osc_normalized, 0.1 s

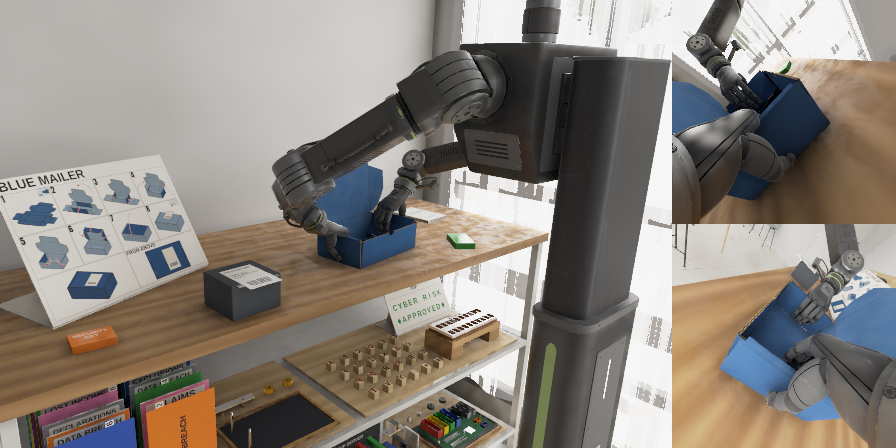R 516 -129 45, 0 -1 -100, -4 100 -1, 37, tips 13 18 104, 18 67 105, 3 68 105, -11 70 102, -23 65 92. L 490 90 15, 1 -18 -98, 1 98 -18, 3, tips 14 -35 102, 17 -51 105, 3 -50 104, -10 -49 102, -24 -49 91. Base. Camera -535 965 487, 74 -62 -27, -64 -77 2

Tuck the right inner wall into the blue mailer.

[-0.003, -0.004, -0.014, 0.024, 0.004, 0.006, 0.27, 0.000, 0.008, -0.003, -0.001, -0.011, -0.006, 0.000, -0.006, -0.003, 0.000, -0.006, 0.000, 0.000, -0.008, 0.000, 0.000, 0.000, 0.000, 0.000, 0.000, 0.000, 1.00, 0.000, 0.000, 0.000, 0.000, 0.000, 0.000, 0.000, 0.000, 0.000, 0.000, 0.000, 0.000, 0.000, 0.000, 0.000, 0.000, 0.000, 0.000]
